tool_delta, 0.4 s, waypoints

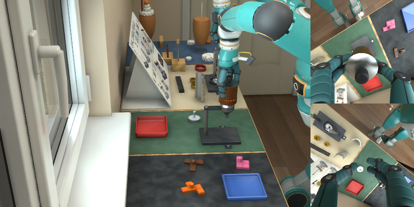R 236 585 1582, 10 99 -4, 65 -9 -76, 21, tips 0 -20 145, 12 18 146, -12 18 146. L 220 655 1362, 1 100 1, -51 1 -86, 48, tips 0 33 145, 12 -34 147, -12 -31 146. Base. Camera 836, -1 46 89, 100 2 0

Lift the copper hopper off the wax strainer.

R500500500500500500501t500500500i500500500m500500500 L501501494499500495485t500473491i500524494m500520495 B500500500
